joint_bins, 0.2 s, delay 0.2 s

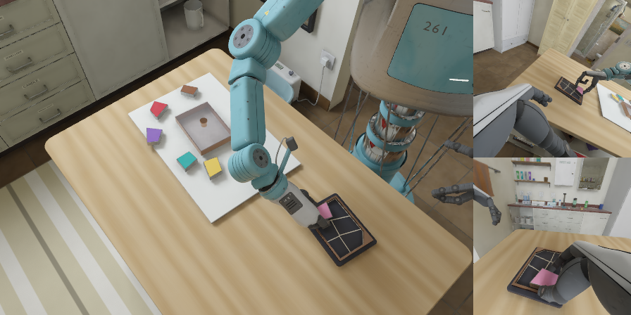R joints 41 36 -48 69 102 -61 -30, 461 -161 859, -42 43 -80, 71 70 1, 19, tips 15 23 125, 15 69 126, 6 45 64. L joints -1 45 -31 132 47 -46 73, 308 70 939, -21 -85 -49, -93 2 36, 96, tips 15 12 123, 21 -106 124, 4 -106 125. Torso joints 373. Base. Camera 900 -203 1667, -53 -19 -82, -33 94 0

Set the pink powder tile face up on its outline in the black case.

128 128 128 128 128 128 127 9 128 128 128 128 128 128 128 128 128 128 128 128 128 128 128 128 255 128 128 128 128 128 128 128 128 128 128 128 128 128
